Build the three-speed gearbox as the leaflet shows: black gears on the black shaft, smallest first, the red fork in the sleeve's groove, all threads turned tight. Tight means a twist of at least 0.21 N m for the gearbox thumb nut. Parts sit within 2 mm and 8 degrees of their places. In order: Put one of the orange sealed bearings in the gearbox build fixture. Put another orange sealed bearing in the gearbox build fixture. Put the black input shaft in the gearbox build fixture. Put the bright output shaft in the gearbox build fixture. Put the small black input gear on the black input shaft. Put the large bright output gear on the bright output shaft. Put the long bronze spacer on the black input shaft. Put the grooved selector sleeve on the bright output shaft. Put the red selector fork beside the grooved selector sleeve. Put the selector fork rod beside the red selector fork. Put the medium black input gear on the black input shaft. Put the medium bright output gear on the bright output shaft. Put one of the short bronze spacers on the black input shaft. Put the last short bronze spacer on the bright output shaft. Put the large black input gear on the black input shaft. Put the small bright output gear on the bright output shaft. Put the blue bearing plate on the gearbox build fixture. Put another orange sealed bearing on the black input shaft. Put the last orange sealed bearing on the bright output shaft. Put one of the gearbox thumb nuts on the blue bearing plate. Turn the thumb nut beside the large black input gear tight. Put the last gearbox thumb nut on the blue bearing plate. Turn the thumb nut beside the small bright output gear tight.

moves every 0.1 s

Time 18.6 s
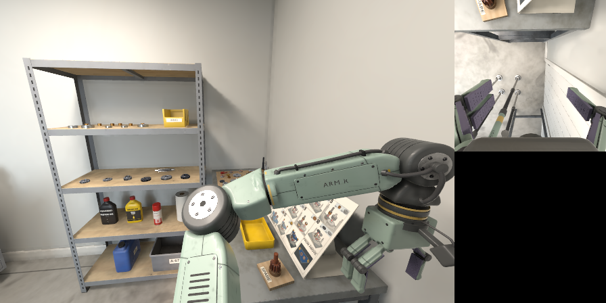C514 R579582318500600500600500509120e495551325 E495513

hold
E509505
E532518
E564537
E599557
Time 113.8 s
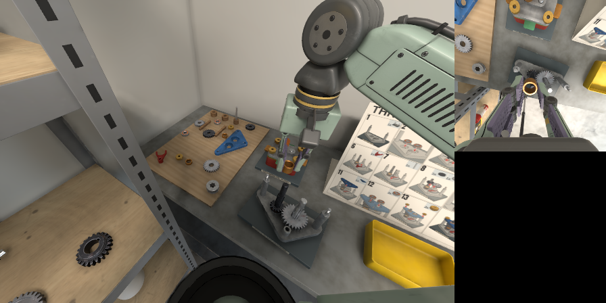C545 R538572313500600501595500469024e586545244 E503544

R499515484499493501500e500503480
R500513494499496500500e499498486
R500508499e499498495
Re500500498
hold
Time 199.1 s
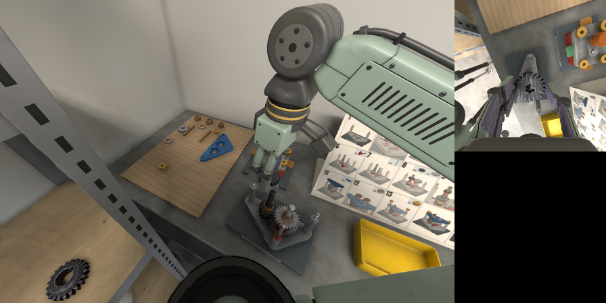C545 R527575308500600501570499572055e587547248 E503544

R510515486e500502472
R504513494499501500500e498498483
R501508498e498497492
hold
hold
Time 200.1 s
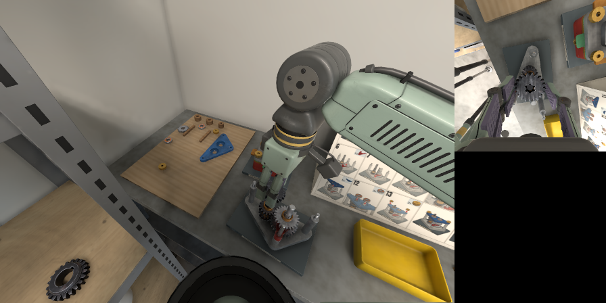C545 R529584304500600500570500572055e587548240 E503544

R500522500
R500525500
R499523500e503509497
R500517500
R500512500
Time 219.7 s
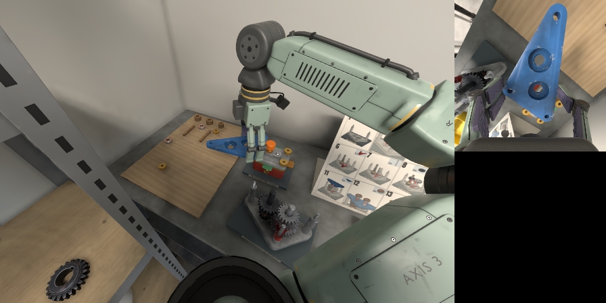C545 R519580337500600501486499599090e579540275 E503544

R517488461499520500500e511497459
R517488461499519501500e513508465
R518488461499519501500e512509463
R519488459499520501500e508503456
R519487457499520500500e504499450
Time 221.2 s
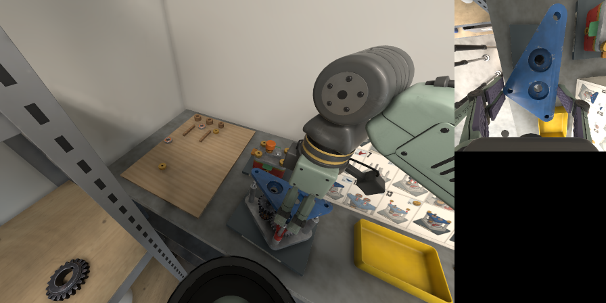C545 R538581294500600500556500583090e582547220 E503544

hold
R500500500
R500502500
R500504500
R500505500
R499505500
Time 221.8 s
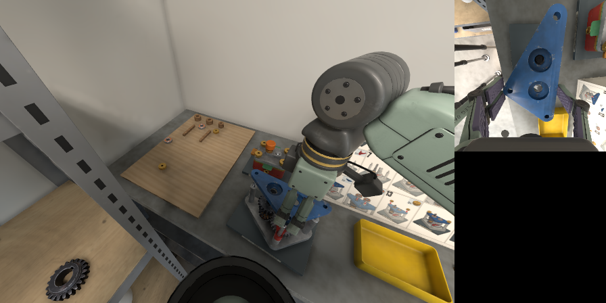C545 R538583294500600500556500583090e583548220 E503544

R499505500
R500505500
R500505500
R500505500
R500505500
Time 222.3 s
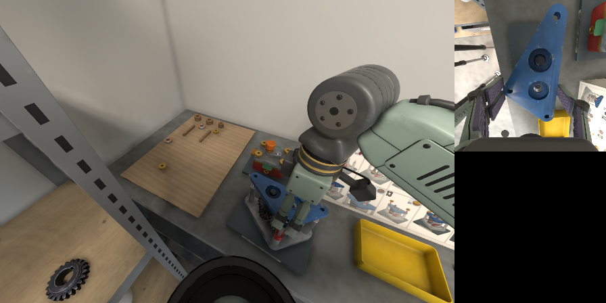C545 R537586294500600500556500583090e583549220 E503544

R500505500
R500505500
R500505499e499501497
R500505499e499501497
R500505500e500501498
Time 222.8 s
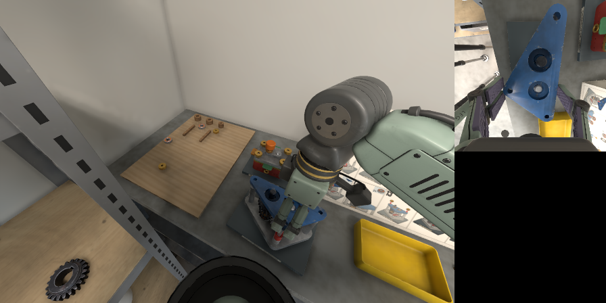C545 R538589294500600500556500583090e584550219 E503544

R500505500
R500505500
R500505500
R500505500
R500505500
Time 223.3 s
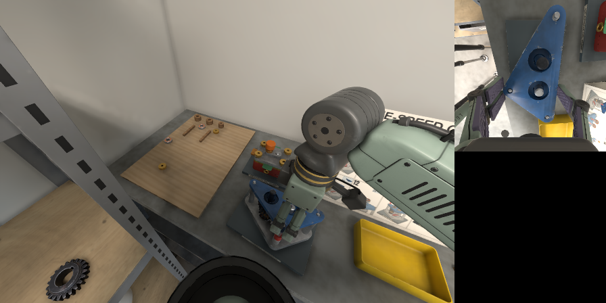C545 R538593294500600500556500583090e584552219 E503544

R500505500
R500503500
R500501500
hold
hold
R500501500500500500510
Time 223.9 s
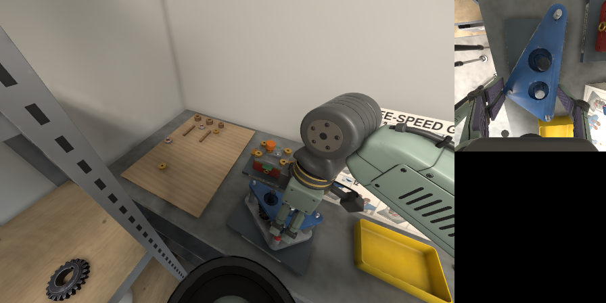C545 R538594294500600500556500583090e584553219 E503544

R500501500500500500507
hold
hold
R500498500
R500491500
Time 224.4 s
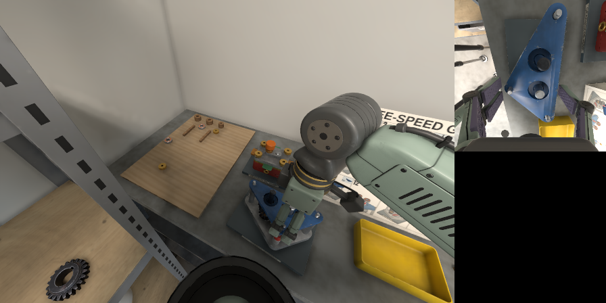C545 R538594294500600500556500583097e584553219 E503544

R500481501
R499466502500499500500e495482505
R497456505500498500500e493475510
R491458517500497500500e496474526
R484470530500496500460e504484549
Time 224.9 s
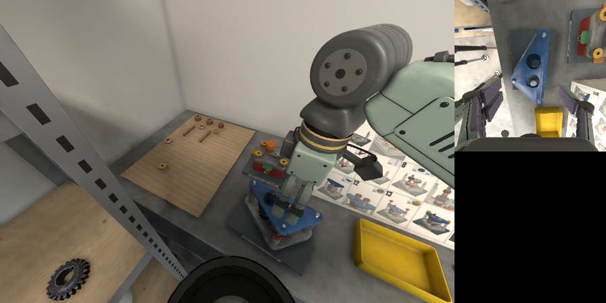C545 R535575299500600501554499584097e583544224 E503544

R478487541499494500460e507492566
R474500548500494500460e506498572
R473508550500494500460
R473510550500493500460
R473510549501493500466
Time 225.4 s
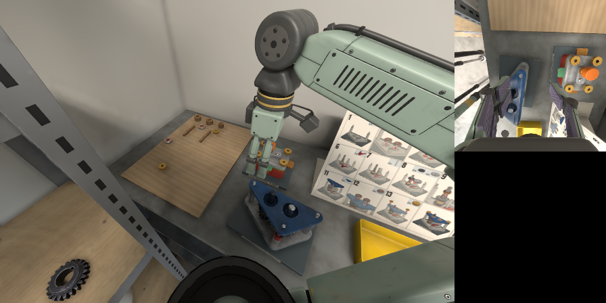C545 R522576323500600499544501590065e583540258 E503544

R473510549501493500500e484493551
R473510550501493500500e481494549
R473510551501493500500e482507555
R473510551501492500500e481516558
R473511550501492500500e478515553
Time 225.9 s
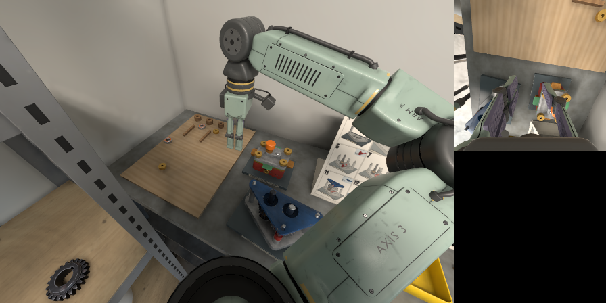C545 R509581348500600499531501595045e574541286 E503544

R473511551502492500500e473508546
R473510550502493500500e470505541
R473510550501493500500e467505540
R474510549501492500500e466508538
R474510550501492500500e463509536
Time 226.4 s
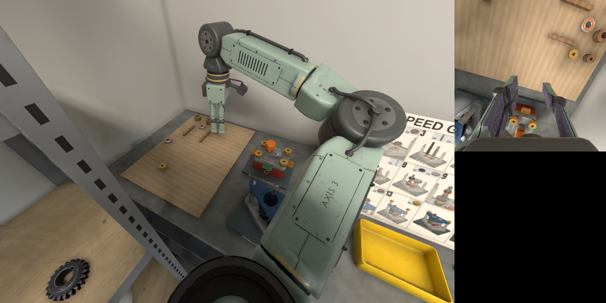C545 R495585374500600499518501598045e558544309 E503544

R473511551501493500500e460511535
R473511550501493500500e457510532
R473511551502493500500e453510530
R474510550502493500500e449510527
R474512550501494500500e442509524
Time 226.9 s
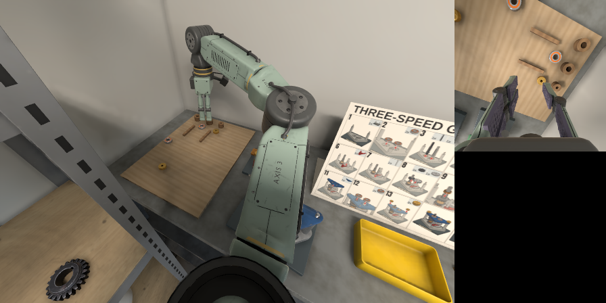C545 R481590400499600499506501600045e533550326 E503544

R475519547501494499500e439511520
R478525542502494499500
R485532530502495499500
R491535519502497500500
R497528509501498500500
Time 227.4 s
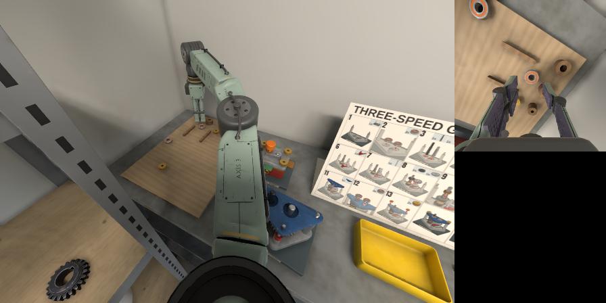C545 R473604416500600500498500600045e509558334 E503544

R500517503
R500507501501499500500
hold
hold
hold
R500506500
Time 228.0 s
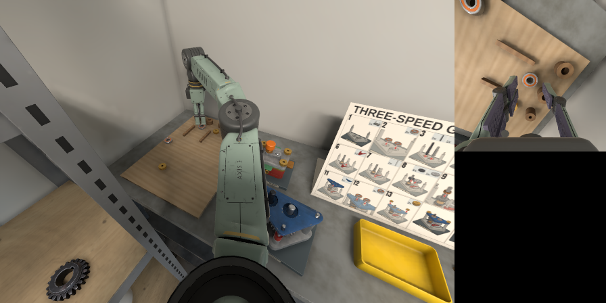C545 R473607416500600500497500600045e510561334 E503544

R500512500
R500517500
R499518500
R499514500
R500509500
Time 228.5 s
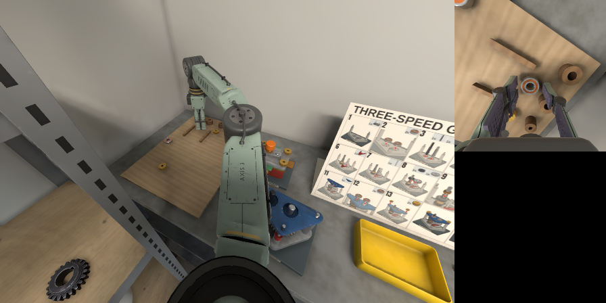C545 R473615416500600500497500600045e512565335 E503544

hold
hold
R500500500500500500480
hold
hold
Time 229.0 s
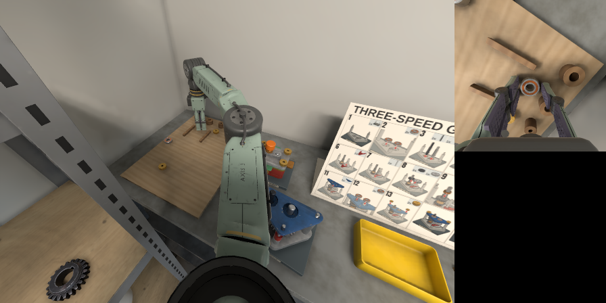C545 R473616416500600500497500600037e512565335 E503544

hold
hold
hold
hold
hold
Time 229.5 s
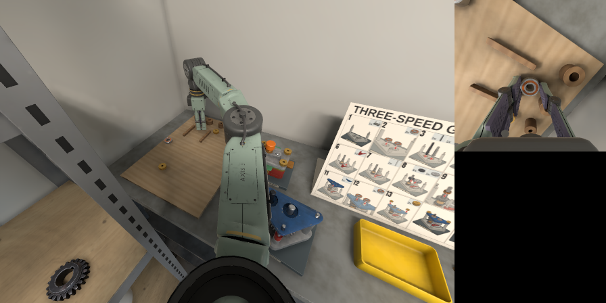C545 R473616416500600500497500600033e512565335 E503544

R500492500
R500482498e497486498
R504467492e506479495
R508458483
R516460471
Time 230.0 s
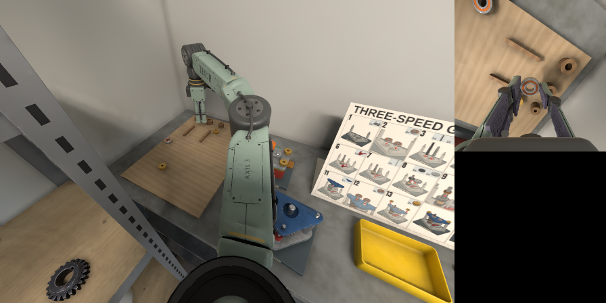C545 R475602411500600501497499600033e516558333 E503544

R521472460
R524481453499500500500e558482477
R525485451e553483474
R526487449e550485471
R526488449e546488469
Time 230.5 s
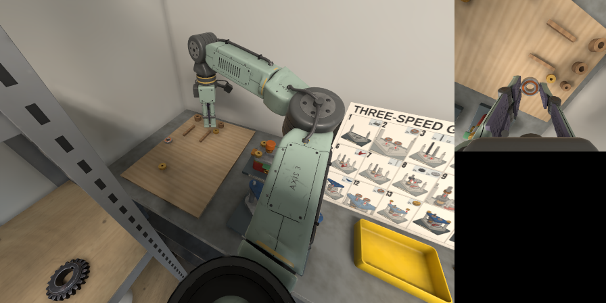C545 R487592387500600502497498600033e543548321 E503544

R526488450e542490468
R526487449e540491466
R526487449e537493465
R525487450e534493463
R526487449e532494461
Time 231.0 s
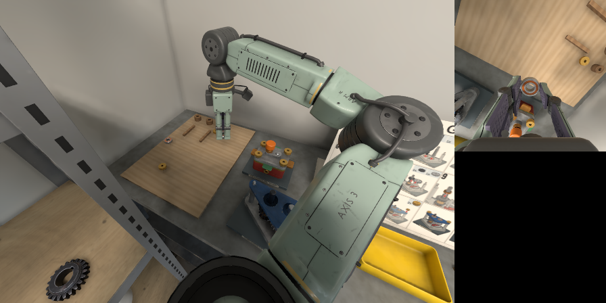C545 R500586361500600501497499600033e564544302 E503544

R525487450e529496460
R526487449e528498458
R525487450e525500458
R526487450e524502456
R526488450e522505455
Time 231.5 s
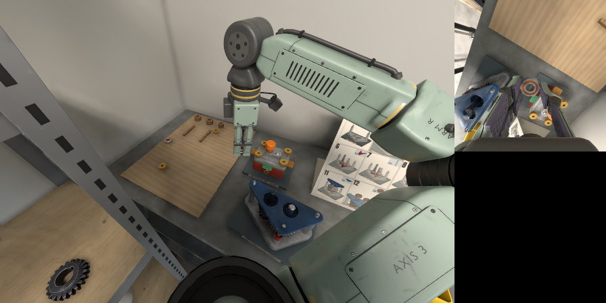C545 R513579335500600501497499600033e578543280 E503544

R526487450e520507454
R526487450e518509453
R526487450e514508451
R525490452e509501443
R520500460e505502449
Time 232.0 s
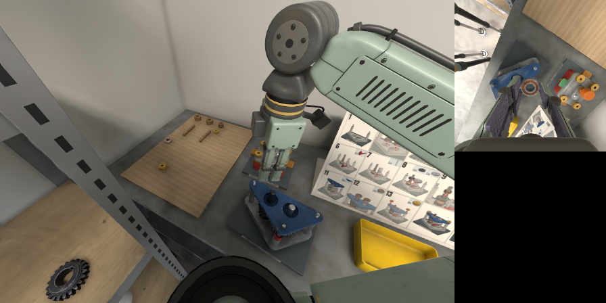C545 R526574310500600501497499600033e586546253 E503544

R514510471e505510464
R509515484e504510478
R504513494e501503487
R501508499e499498493
hold
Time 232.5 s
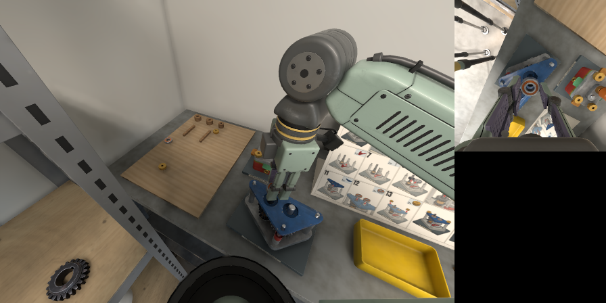C545 R529579304500600500497500600033e587548241 E503544

R500500500
hold
hold
R500503500
R500506501
R501510500
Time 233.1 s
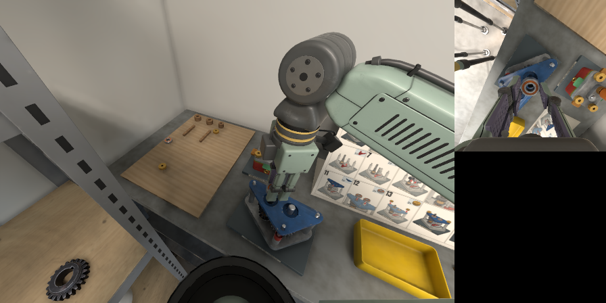C545 R529581304500600500497500600033e587549241 E503544

R500512500
R500516500
R500518500
R500515500e502506497
R500509500
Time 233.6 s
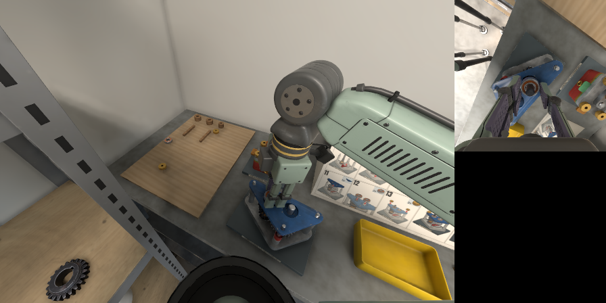C545 R529588304500600500497500600033e589553241 E503544

R500504500
R500502500
hold
hold
R500500500500500500510
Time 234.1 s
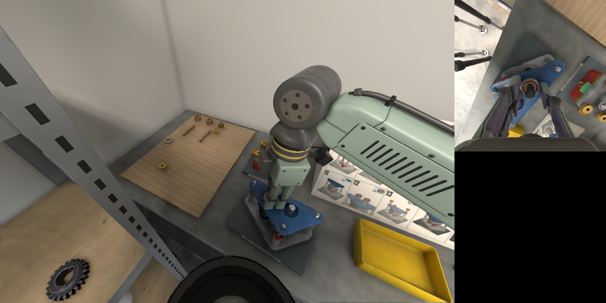C545 R529589304500600500497500600033e589553240 E503544

R500500500500500500509
hold
hold
R500499500
R500496500
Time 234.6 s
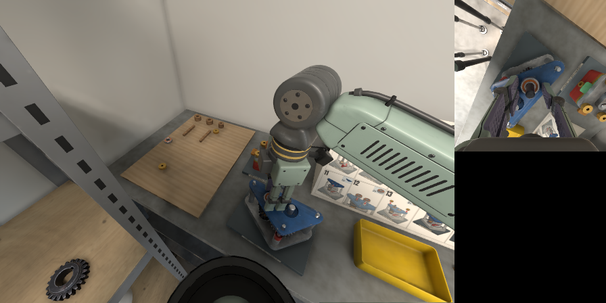C545 R529589304500600500497500600042e589553240 E503544

R500492500
hold
hold
hold
R500499500500500500477
hold
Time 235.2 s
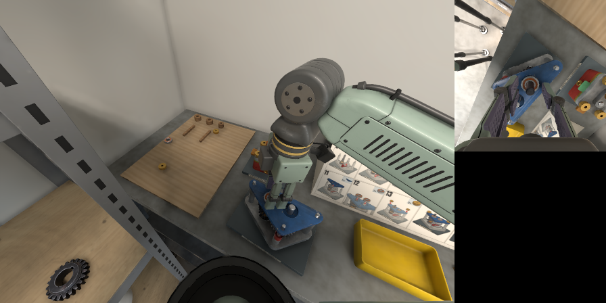C545 R529587304500600500497500600042e589552241 E503544

hold
hold
hold
hold
R500502500
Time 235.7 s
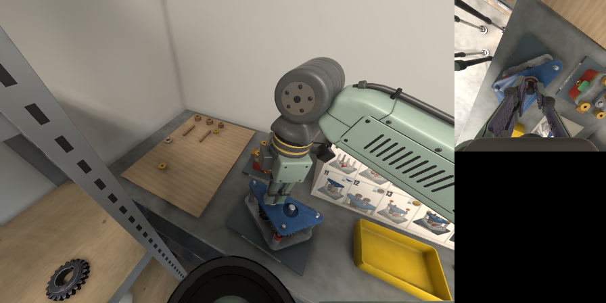C545 R529587304500600500497500600019e589552241 E503544

R500505500
R500508500
R500510500
R500510500
R500512500
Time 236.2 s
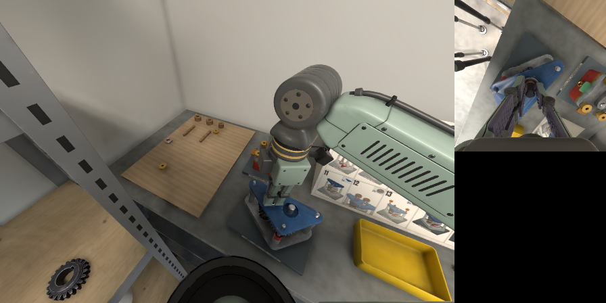C545 R529589304500600501497499600019e589554241 E503544

R500513500
hold
hold
R500505500e499498498
R500495500e498493499
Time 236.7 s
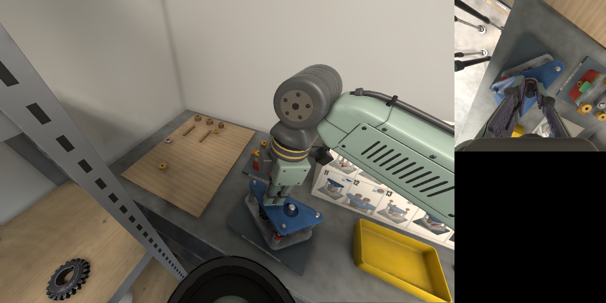C545 R529589304500600501497499600019e589553241 E503544

R500477501e495485502
R498460502e493478507
R489463509e491474516
R479477519500500500526e490476530
R469493530e490483548
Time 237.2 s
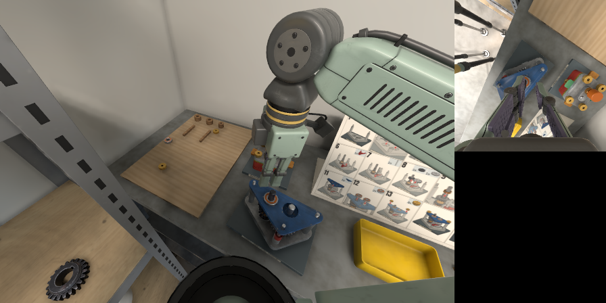C545 R524574309500600500497500600022e585543247 E503544

R462503536e489488558
R459509538e484487556
R459510538e481492557
R459510538e479500559
R458510539e475501558
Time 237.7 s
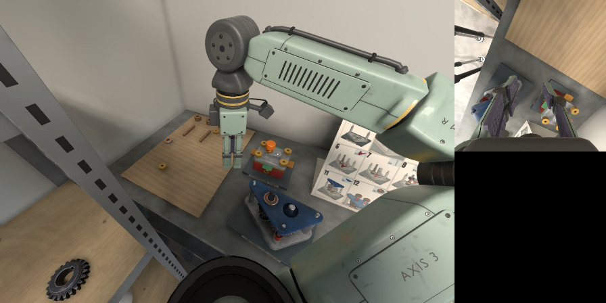C545 R503579329500600499497501600045e577539277 E503544

R459510540e473508558
R459509539e470508554
R459509538e467503545
R459509538e464498539
R458510539e461499537
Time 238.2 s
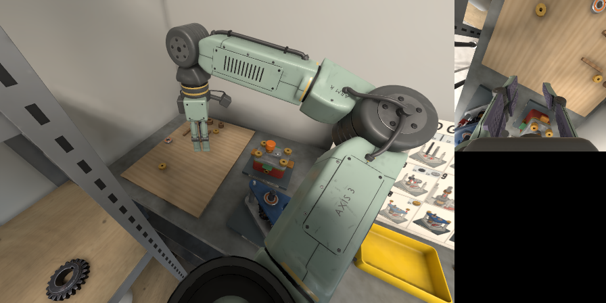C545 R482584349500600499497501600045e561540303 E503544

R459510539e461510539
R459510540e459518540
R459510540
R459510539
R460509538
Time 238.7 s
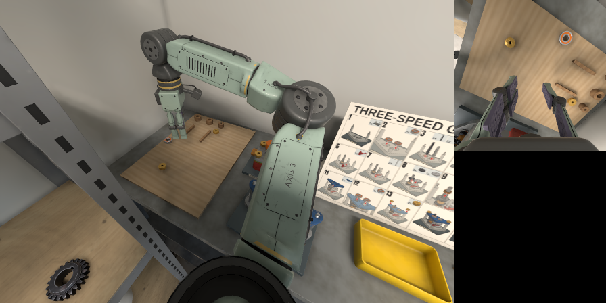C545 R461588369500600499497501600045e538546322 E503544

R459510539e451507521
R460511539e449507518
R462516537e451511515
R465524533e455516513
R474532525e468519510
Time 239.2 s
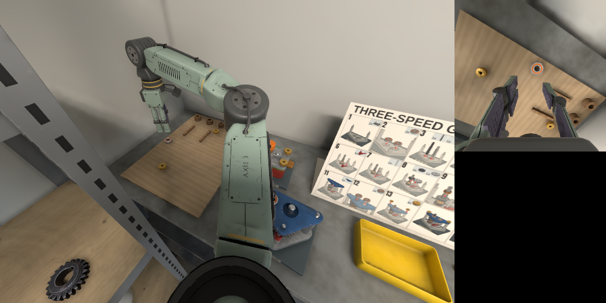C545 R441597387500600499497501600045e512551332 E503544

R485534516e484518507
R494528508
R498519503
R500509500
hold
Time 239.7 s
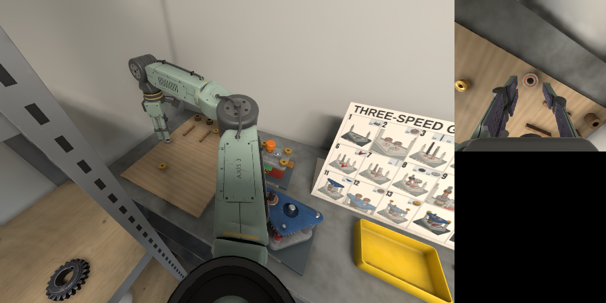C545 R439607390500600500497500600045e508558334 E503544

R500500500
hold
R500501500
R500505500
R500511501
R500516501
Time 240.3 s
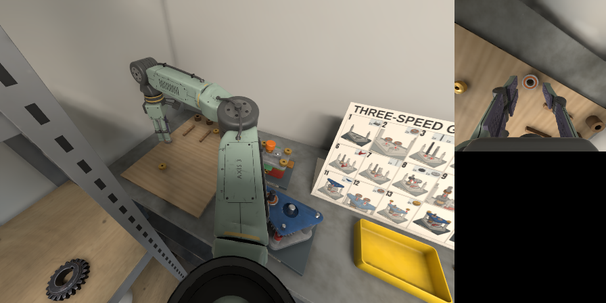C545 R439610391500600500497500600045e509559334 E503544

R500518501
R500514500
R501509500
R500504500
R500501500
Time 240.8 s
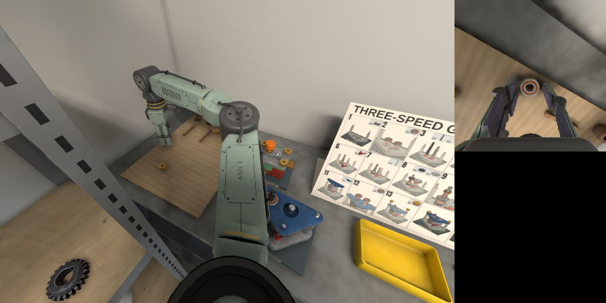C545 R439616391500600500497500600045e510562335 E503544

hold
R500500500500500500480
hold
R500500500
hold
hold
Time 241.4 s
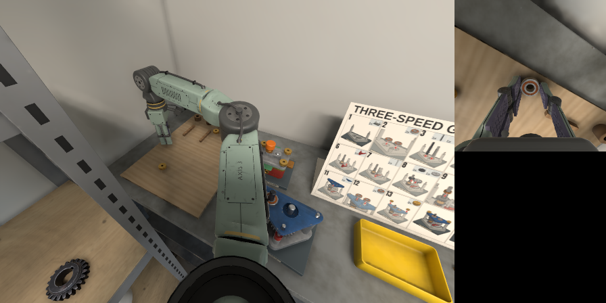C545 R439616391500600500497500600033e510562335 E503544

hold
hold
hold
R500491500e499491498
R501481500
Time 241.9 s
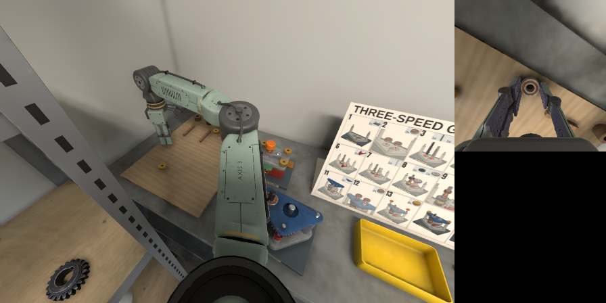C545 R439615390500600500497500600033e509561334 E503544

R504465497
R508455492500499500500
R518452483e518475491
R527459475499498500500e531475488
R535472468
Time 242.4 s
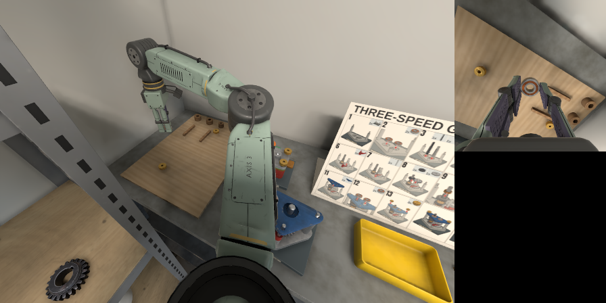C545 R445594384500600501495499600033e517550331 E503544

R540482464499498500500
R542490462
R543492461499499499500e551492477
R543493461499498499500e548493474
R543494461e546496472
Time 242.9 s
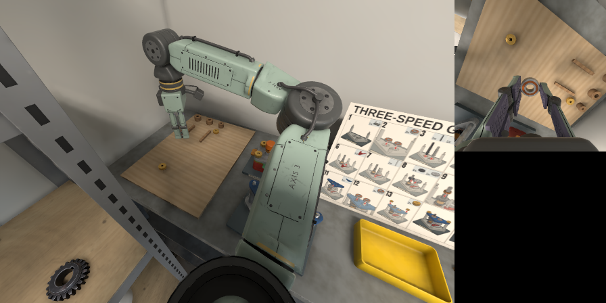C545 R467587365500600502492498600033e543545319 E503544

R543494461498498500500e545499470
R542494461e543500468
R543493461499498500500e541503466
R544494460e540505463
R543494460499498500500e537507462
